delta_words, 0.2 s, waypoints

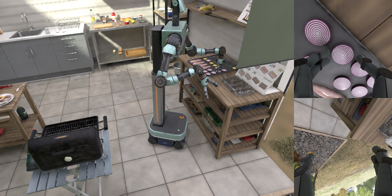R 498 909 1317, 55 82 -17, 68 -32 66, 126, tips 0 -75 146, 12 74 147, -12 74 147. L 761 1039 1928, 0 100 0, -53 0 -85, 60, tips 0 39 145, 12 -38 146, -12 -38 146. Base. Camera 1870, -3 58 81, 100 6 0

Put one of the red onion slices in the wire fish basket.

R right 0t500500500i500500500m500500500 L down 13 tipaway 0 open 1t500500500i500500500m500500500 B500500500
